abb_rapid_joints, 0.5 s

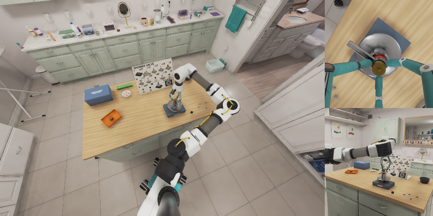R joints 70 118 -59 99 -78 98 -162, 251 -617 1054, 1 0 -100, 84 -54 1, 33, tips 0 -23 200, 20 11 200, -20 11 199. Torso joints 327. Base. Head -59 58. Camera 55 -71 1838, 27 -45 -85, -85 -52 0
MoveAbsJ [70.1,117.9,-59.0,99.4,-77.8,97.8,-162.0], vmax, fine, tool0;
g_MoveTo 32.8;
Set_thumb [0.0,-22.8,199.7];
Set_index [19.6,11.4,199.9];
Set_middle [-19.9,11.4,199.4];
Set_torso [326.9];
Set_base [0.0,0.0,0.0];
Set_head [-58.7,58.1];

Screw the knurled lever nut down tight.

MoveAbsJ [69.8,117.5,-58.7,99.3,-78.2,98.2,-164.0], vmax, fine, tool0;
g_MoveTo 32.3;
Set_thumb [0.0,-23.0,199.7];
Set_index [19.5,11.3,200.0];
Set_middle [-20.0,11.4,199.4];
Set_base [0.1,0.1,0.0];
